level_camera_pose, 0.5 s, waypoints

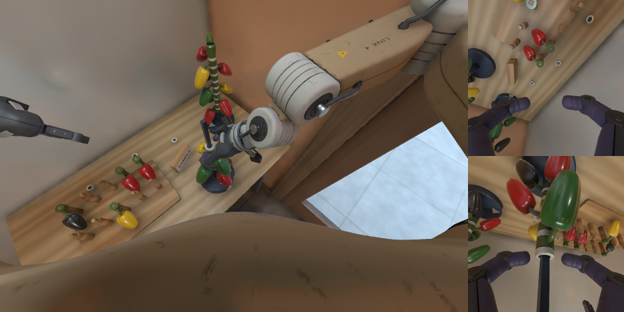R -69 412 236, -57 77 29, -44 1 -90, 39, tips 0 -28 130, 0 27 131. L -391 350 225, 7 96 29, -98 1 22, 40, tips 0 28 130, 0 -28 130. Base. Camera 1436, 0 89 45, 100 0 0
R483603309443577529456501410039t500500500i500500500 L402588306507596529402501522040t500500500i500500500 B500500500

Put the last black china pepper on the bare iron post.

R488572309450581531448500414039i500501500 L378613291507591541401500517040i500499500
